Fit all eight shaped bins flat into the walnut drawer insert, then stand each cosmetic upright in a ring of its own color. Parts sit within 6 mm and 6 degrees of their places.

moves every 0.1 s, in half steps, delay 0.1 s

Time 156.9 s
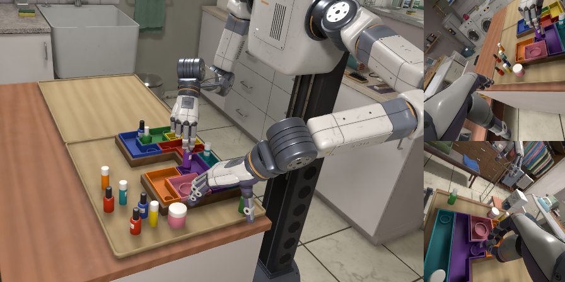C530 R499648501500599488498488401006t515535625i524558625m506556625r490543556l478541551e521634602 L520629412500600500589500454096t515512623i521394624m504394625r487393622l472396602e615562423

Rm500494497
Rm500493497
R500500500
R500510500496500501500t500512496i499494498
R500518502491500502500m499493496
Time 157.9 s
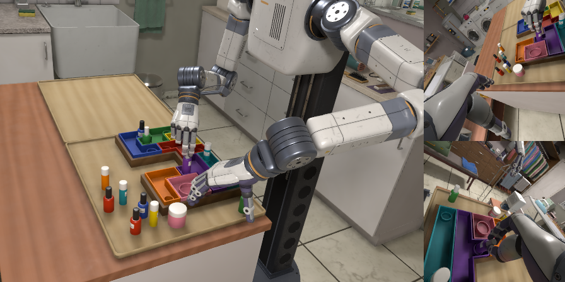C530 R499653502499599483498483401006t515536624i524558625m506555625r490543556l478541551e524635606 L519629412500600500589500454096t515512623i521394624m504394625r487393622l472396602e615562423

R501514482525500500500
R500512484518500501500
R500508494
hold
hold
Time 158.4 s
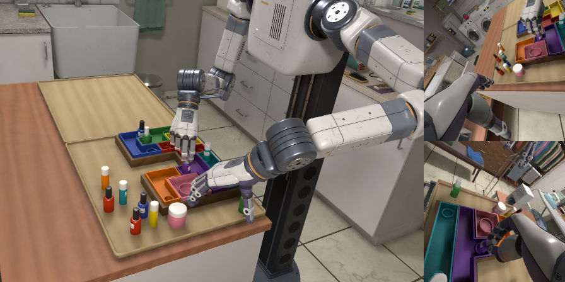C530 R499656500499600496498496400006t515536624i524558625m506556625r490543556l478541551e522634599 L519629412500600500589500454096t515512623i521394624m504394625r487393622l472396602e615562423

hold
hold
Rt500510497i499495498m500494497
R500496500t500503499i500498499m500498499
R500494500t500499500i500501500m500501500
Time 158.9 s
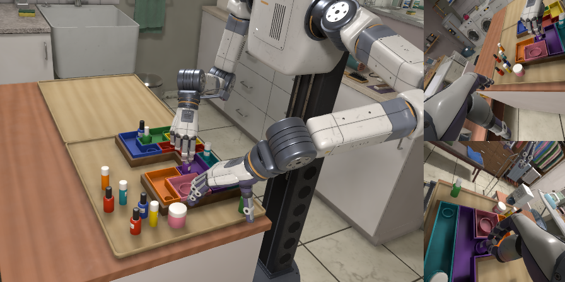C530 R499656500499600495498495400006t515536624i524558625m506556625r490543556l478541551e522634600 L519629412500600500589500454096t515512623i521394624m504394625r487393622l472396602e615562423

R500490500t500497500i500503500m500503500
R498474500t500495500i500505500m500505500
R493460494500498498500t500489500i500511500m500513500r500498504l500500503e478494482
R470458474502494499500t500492500i500508500m500511500r500499504l500499503e455488459
R444464453502490500500t500495500m500507500r500498507l501498506e437478439
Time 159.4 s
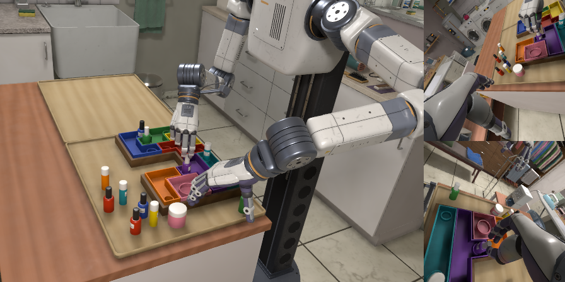C530 R498650499499600495499495400018t515530624i524564625m506562625r490543556l478541551e520634597 L519629412500600500589500454096t515512623i521394624m504394625r487393622l472396602e615562423

R427478438502486500500l500499504e427468432
R422492435502486499500r499500504l500500503e410456442
R420498432502486499500r500500502l500500502e414450443
R422500435502486500500r500500502e420442442
R422500435502486500500e426434442
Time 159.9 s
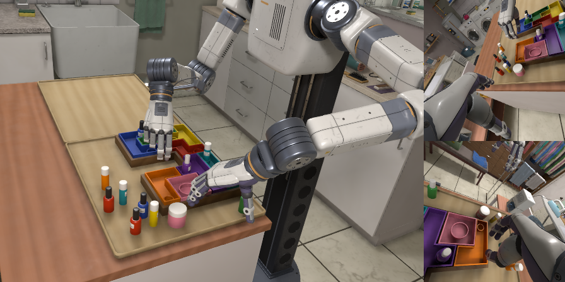C530 R480645484500600498511498401029t515525624i524569625m506569625r490541564l478540557e500625581 L519629412500600500589500454096t515512623i521394624m504394625r487393622l472396602e615562423

R425504437502486500500r500500502l500500501e434430442
R431512439500488500500e442426444
R437522447500490500500e452428446
R459534467500494502500l501499501e472450464
R481542487500496502500r500499500e487476484
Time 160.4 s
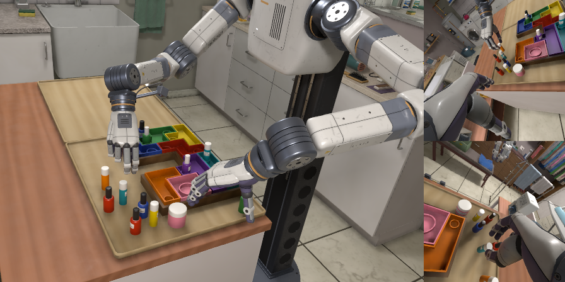C530 R461648467501600500523500403029t515525624i524569625m506569625r490541566l478540559e483605565 L519629412500600500589500454096t515512623i521394624m504394625r487393622l472396602e615562423

R495530497
hold
hold
hold
R502516500e497500505
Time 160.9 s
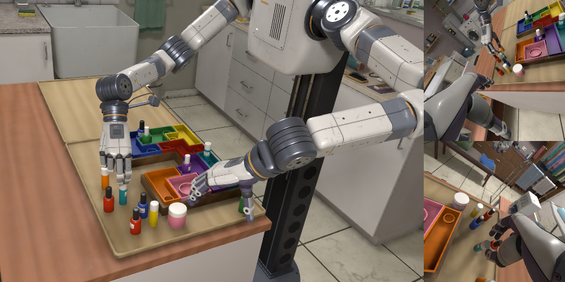C530 R458653466500600500525500403029t515525624i524569625m506569625r490540566l479539560e481602563 L519629412500600500589500454096t515512623i521394624m504394625r487393622l472396602e615562423

R502528500e496496507
R501532502e495494505
R500528500e496494501
R500518500e496496501
Re498498501
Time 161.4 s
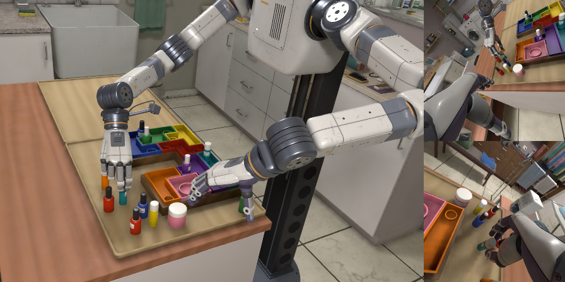C530 R458660466500600500525500403029t515525624i524569625m506569625r490540566l479539560e480601563 L519629412500600500589500454096t515512623i521394624m504394625r487393622l472396602e615562423

R500500500
hold
Rt500505500i500495500m500495500
hold
Rt500505500i500495500m500495500
Rt500505500i500495500m500495500
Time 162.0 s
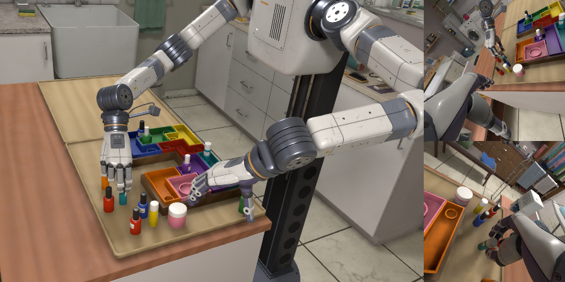C530 R458660466500600500525500403022t515528624i524565625m506565625r490540566l479539560e479601563 L519629412500600500589500454096t515512623i521394624m504394625r487393622l472396602e615562423

Rt500504500i500495500m500495500
Rt500504500i500495500m500495500
Rt500502499i499499499m500499499
Rt501508498i499497499m500498499r500500499l500501499
Rt501513496i499495498m500496497r500500497l500500497
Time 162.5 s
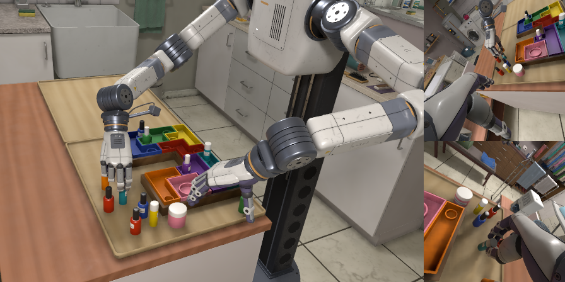C530 R459660466500600500525500403015t515530625i524561626m506561626r490540566l479539560e479601563 L519629412500600500589500454096t515512623i521394624m504394625r487393622l472396602e615562423

Rt501515495i499493498m500493497l501500497
R500496500r500500497l501500497
R500474500t501514496i498492498r500500497l501501497e485486511
R502450500m500493497r500500497e473478518
R513428505r500500497l500500498
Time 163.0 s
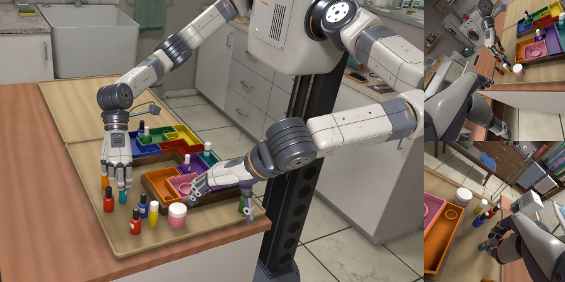C530 R459658466500600500525500403013t515533624i524561625m506561625r490540562l479539556e478600564 L519629412500600500589500454096t515512623i521394624m504394625r487393622l472396602e615562423

R534420513498500500500r500500497l500500498
R564442525496500499500
R592474536494500499500e504540557
R606492539495500497500i499492497r500501498l500501498e517550556
R609498540495500497500
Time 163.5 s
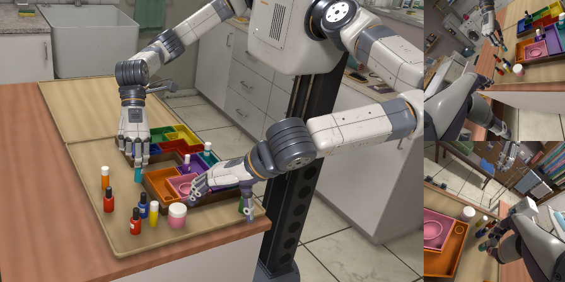C530 R471643471500600497524497403013t515533624i524561626m506561625r491540559l479540553e473601575 L519629412500600500589500454096t515512623i521394624m504394625r487393622l472396602e615562423

R607500540496500499500
R607502540494500499500r499501499l500501499e538548539
R608502538495500497500e568568532
R607502540495498497500e594580526
R607500540r500502499e605576525
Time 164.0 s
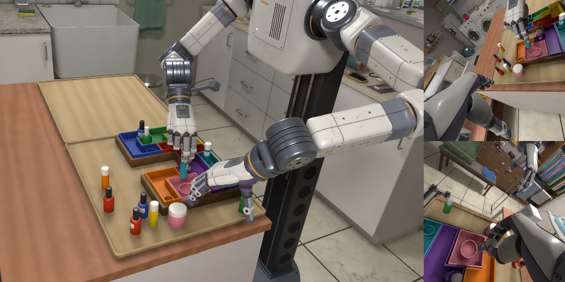C530 R500643481502600492524492403013t515533624i524560625m506560625r490541557l478541551e483615587 L519629412500600500589500454096t515512623i521394624m504394625r487393622l472396602e615562423

R602502538496500499500e603560526
R596508535494500499500e595548531
R585520532496500499500e582536533
R557534521498500500500
R529544509
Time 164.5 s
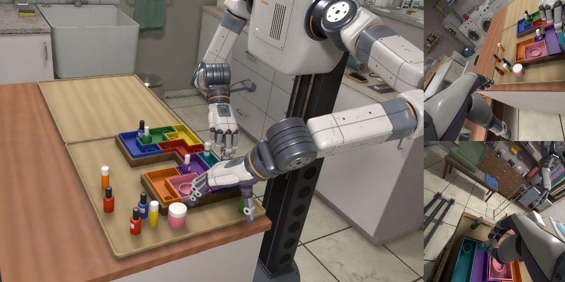C530 R527645491503599487524487404013t515533624i524560625m506560625r490543556l478542551e510631595 L519629412500600500589500454096t515512623i521394624m504394625r487393622l472396602e615562423

R510532502
R502512500
hold
hold
R500508502497498495500
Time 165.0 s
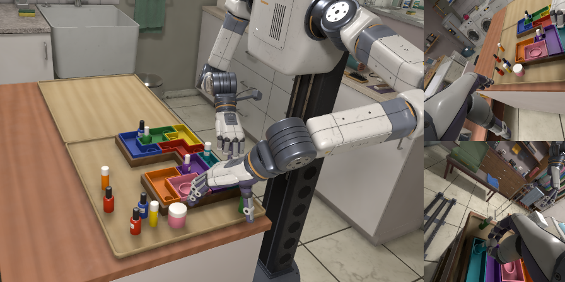C530 R531651492503599487524487404013t515533624i524560625m506560625r490543556l478542551e514633598 L519629412500600500589500454096t515512623i521394624m504394625r487393622l472396602e615562423

R499514504496498493500
R497516503
R500514502
R502514490514500503500
R507516481525500506500
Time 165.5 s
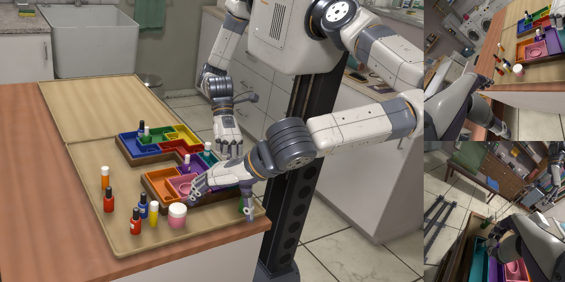C530 R531654493507599485524484404013t515533624i524560625m506560625r490543556l478542551e514633601 L519629412500600500589500454096t515512623i521394624m504394625r487393622l472396602e615562423

R504512483519500505500
R500506492
R500502502502500500500
hold
hold
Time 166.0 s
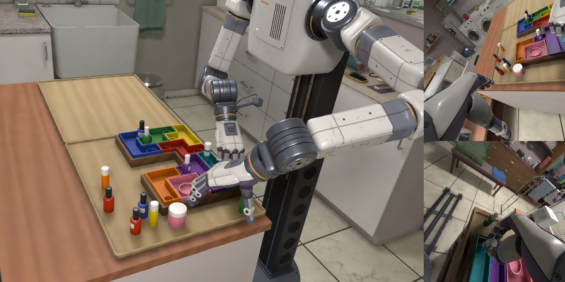C530 R531657490503600498525497403013t515533624i524560625m506560625r490543556l478542551e514632593 L519629412500600500589500454096t515512623i521394624m504394625r487393622l472396602e615562423

R500502498
hold
Lr500502500
Li501500500m501500500r500520501l501508504
Li502500500r501552487l503537506
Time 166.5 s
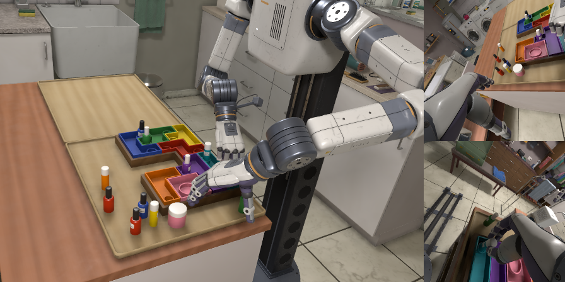C530 R531657491503600498525497403013t515533624i524560625m506560625r490543556l478542551e514632593 L519629412500600500589500454096t515512623i521394624m504394625r487393622l472396602e615562423

Lm502500500r502563458l507561486
Rt502515495m500494498 Li502500500r502544447l507556457
Lr502516459l505528452
Lr501502485l501504470
Lr500500498l500499493
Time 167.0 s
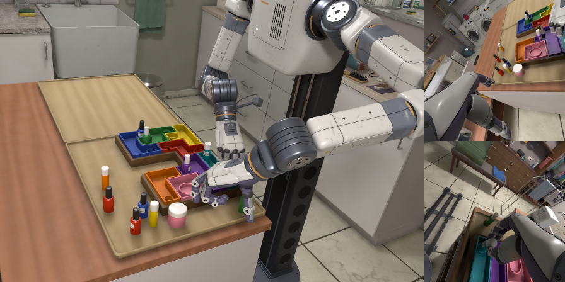C530 R531657491503600498525497403013t515533624i524560625m506560625r490543556l478542551e514632593 L519629412500600500589500454096t515512623i524395624m506394625r490460572l480463570e615562423

Rt502511497i499495499m500495499 Lt500495501i500507501m500506500r500500497l500500498
R500500500t501504499i500498499m500498499 L497504505t500488501i500515501m500512500
R500498500t500499500i500501500m500501500 L493506511t500488501i500514501m500512500
R500496500t499497500i500503500m500503500 L490508514t500487500i500511500m500512500
R500492500t500495500i500505500m500505500 L490508514t500488500i500509500m500512500
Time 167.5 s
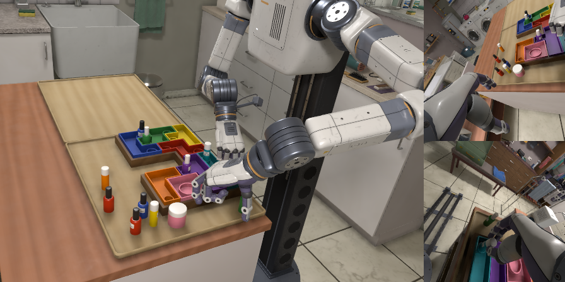C530 R531657491503600498525497403015t516532624i525561625m506561625r490543556l478542551e514632593 L519629413500600500589500453081t515502624i524408626m506404625r490460567l479461560e614563423

R500472500t500493500i499507500m500507500r500500503l500499504 L492508515t500494500i500504500m500510500
R497452503t500495500i499505500r500499504l500499503 L492508516500502500500t500494500i500504500m500505500
R481442518500502500500t500498500m500503500r500498507l501498506e493498496 L489512520t500495500l500500499
R460442537500504500500r500499504l500500503e486500515 L486514523t501482499i499508500m500506499r500499498l500499498
R441460559502506500500r500501504l500500503 L483514527t500494500i500503500m500504500r500500499l500500499
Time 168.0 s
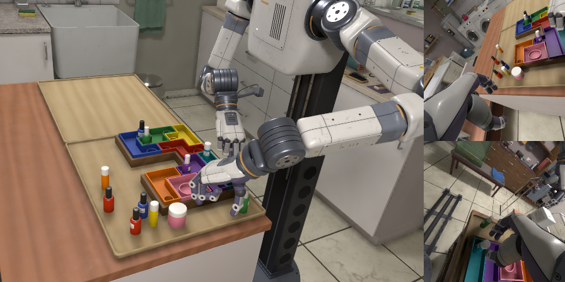C530 R530648492503600498524497403029t515525624i524569625m506569625r490542560l478540554e513632591 L516632418500600500588500453059t515490624i524416626m506416625r490460566l479461560e613565422

R430478573502508500500r500500502l500500502 L482514529t500503500i500499500m501500500r500500501l501500500
R424488578500508500500r500500502 L484516529500502500500r500500501
R422488577500508502500e501498568 L485516527i500498500m500498500
R425490576501506502500r500499501l500500501e527506554 L485514525
R425492576502506500500r500499501e517500554 L485514525
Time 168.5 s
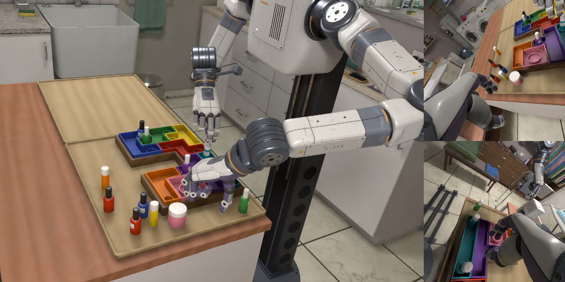C530 R511640511503600497517497402028t515525624i524569625m506569625r490541564l478540558e509631607 L512636425500600500588500452056t515489624i524417626m507417625r490460566l479461559e610569422

R425492576502508500500e492488562 L483516527500502500500
R422490577502508500500r500500501 L483516527
R420490577502508500500r500500501l501499501 L482516529
R423492575502508500500 L483516527
R424490578502508500500 L483516527500502500500
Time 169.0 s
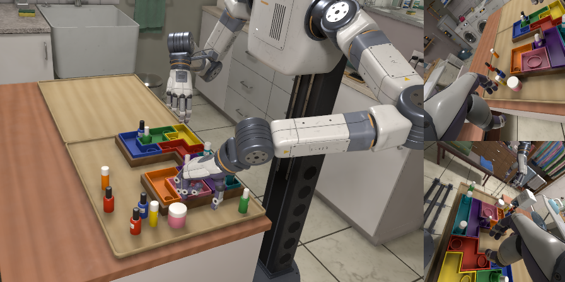C530 R490638532502600498510498401028t515525624i524569625m506569625r490541566l478540559e508628624 L507640432500600500587500451057t515489624i524417626m506417625r490460566l479461559e606573422

R427490576502508500500 L485516525
R425492576501508502500 L485516527
R422492577500508502500 L485516527
R423490575500508500500 L483514527
R422490577502508500500 L485516525500502500500
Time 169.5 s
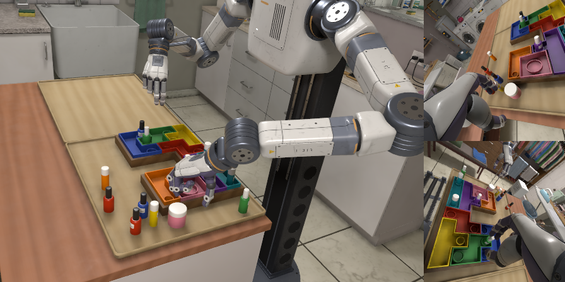C530 R470635552501600498503498400028t515525624i524569625m506569625r490540566l479539560e505620640 L503645439500600500587500451057t515489624i524417626m506417625r490460566l479461559e602578423

R422490577502508500500 L486518523
R425490576502508500500 L489518520
R424490578502508500500 L489518520
R425492576502508500500e485464533 L486518521
R423490575501508502500e481462532 L486520521500502500500
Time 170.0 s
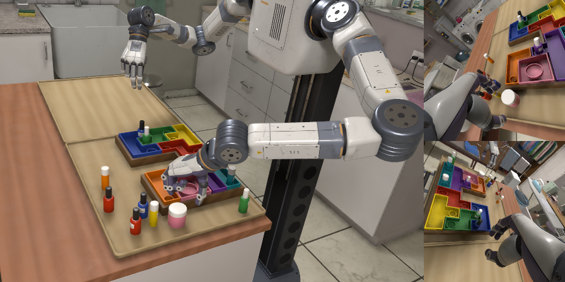C530 R449632573501600499496499400028t515525624i524569625m506569625r490540566l479539560e502612651 L499649446500600500586500450057t515489624i524417626m506417625r490460566l479461559e598582424

R422488577500508502500 L487518519
R425490574500508500500 L493518513
R431492569502508500500 L496518509
R444492556 L496524507
R458494543502504500500 L496528507
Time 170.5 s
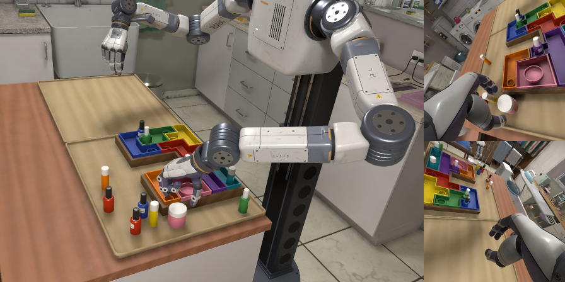C530 R429630593500600499488499401028t515525624i524569625m506569625r490540566l479539560e496603656 L497654450500600501586500449057t515489624i524417626m506417625r490460566l479461559e595586425

R478498523 L497518505
L499506504
R500500500 L500500500
hold
hold
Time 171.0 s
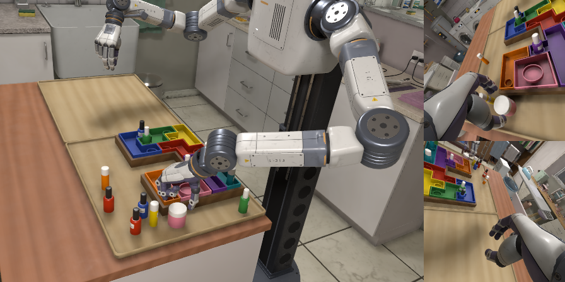C530 R423629599500600500486500401028t515525624i524569625m506569625r490540566l479539560e494601657 L496658451500600501586500449057t515489624i524417626m506417625r490460566l479461559e593588426

hold
L500514500498500501500
L500526498
L500532498
L498530500e491506504
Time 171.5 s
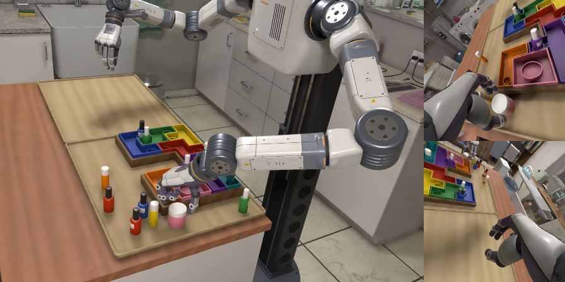C530 R423629599500600500486500401028t515525624i524569625m506569625r490540566l479539560e494601657 L496662451500600499586500449057t515489624i524417626m506417625r490460566l479461559e593589427

L500520502
L500506500
hold
hold
Lt500494500i500505500m500505500
hold
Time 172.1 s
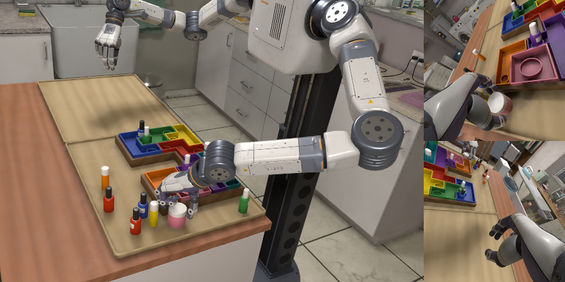C530 R423629599500600500486500401028t515525624i524569625m506569625r490540566l479539560e494601657 L496665451500600499586500449057t515489624i524417626m506417625r490460566l479461559e592590427

Li500505500m500505500
Lt500496500i500505500m500505500
Lt500496500i500506500m500505500
Li500506500m500505500
Lt500501500i500501500m500502500
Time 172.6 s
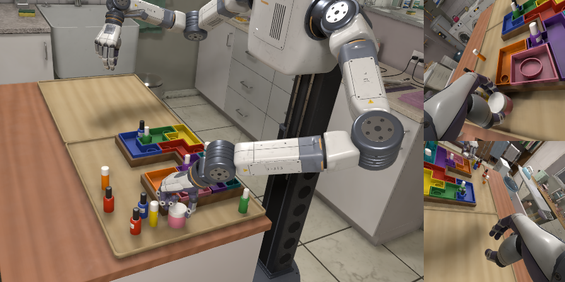C530 R423629599500600500486500401028t515525624i524569625m506569625r490540566l479539560e494601657 L496665451500600499586500449042t515483624i524425626m506425625r490460566l479461559e592590427

Lt500495499i500503499r500500499
Lt501489498i500505499m500503499r500500497l500500498
Lt501484497i499507498m500505498
L500488500m500506498r500500497l501500497
L500470500t501485498i499508499m500507498r500500497
L500446502t501486498r500500497l501499497
L500424506r500500497
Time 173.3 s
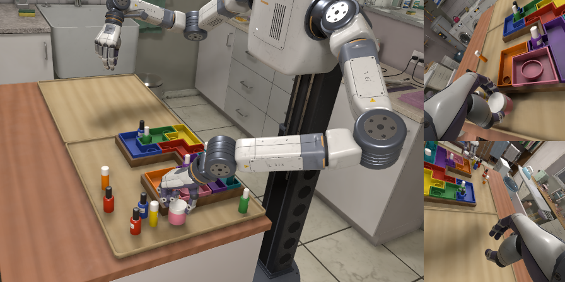C530 R423629599500600500486500401028t515525624i524569625m506569625r490540566l479539560e494601657 L496661451500600499586500449039t515481624i524426625m506427625r490460562l480461556e593589427

L506426526502500500500r500500497l500500498
L514450559503500505500i499508498l500500498
L522476584503500505500r500499497l500500498
L524492593504502507500
L520504590504500507500
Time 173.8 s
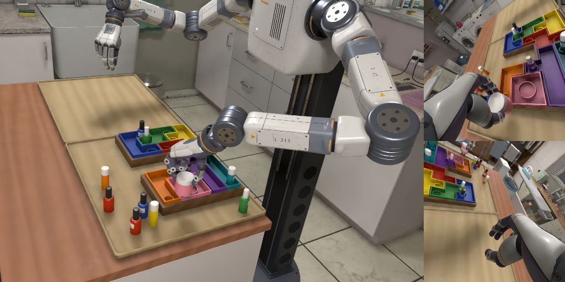C530 R423629599500600500486500401028t515525624i524569625m506569625r490540566l479539560e494601657 L499647464496600501586503449039t515481624i524427625m506427625r491460558l479460553e596584425

L518516583505500505500r499499499l500499499
L513526563503500505500
L508538533
L505534514r500499499l500499499
L501518502
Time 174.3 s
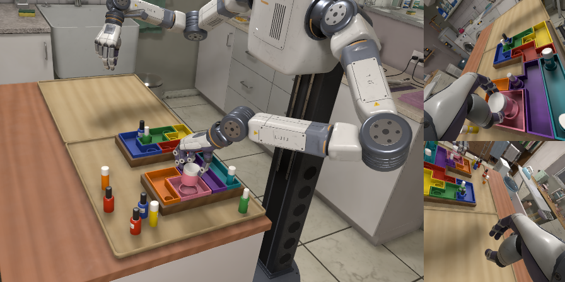C530 R423629599500600500486500401028t515525624i524569625m506569625r490540566l479539560e494601657 L503654481492600503586508449039t515481624i524427625m506427625r490459557l479459551e598591428

hold
hold
hold
L499508498
L497516495
L499514496
